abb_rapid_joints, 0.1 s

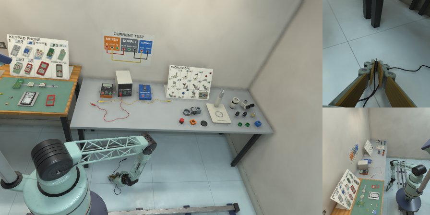R joints 45 114 81 87 41 -23, 477 -138 45, 30 62 -72, 91 -42 1, 11. Torso joints 37. Base. Camera -419 -396 1940, 73 -5 -69, 10 -98 17
MoveAbsJ [45.2,114.5,80.8,86.9,40.6,-22.9], vmax, fine, tool0;
g_MoveTo 10.6;
Set_torso [36.7];
Set_base [0.0,0.0,0.0];

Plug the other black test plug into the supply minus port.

MoveAbsJ [47.3,111.0,85.3,85.4,40.9,-23.2], vmax, fine, tool0;
g_MoveTo 0.0;
Set_base [0.1,-0.1,0.0];
